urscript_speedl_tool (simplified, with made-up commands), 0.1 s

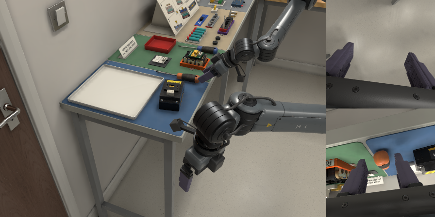R 163 700 1048, -63 72 29, -42 0 -91, 50. L 85 632 490, -8 99 13, 74 -2 67, 94. Base. Camera 742, -1 64 77, 100 1 0

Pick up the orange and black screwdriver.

right: speedl(in_tool([-0.022, -0.005, 0.037, 0.00, -0.68, -0.01]), a=5)
right: rq_move(118)
left: speedl(in_tool([0.000, 0.000, 0.000, 0.00, 0.00, 0.00]), a=5)
left: rq_move(0)
set_base([0.000, 0.000, 0.00])
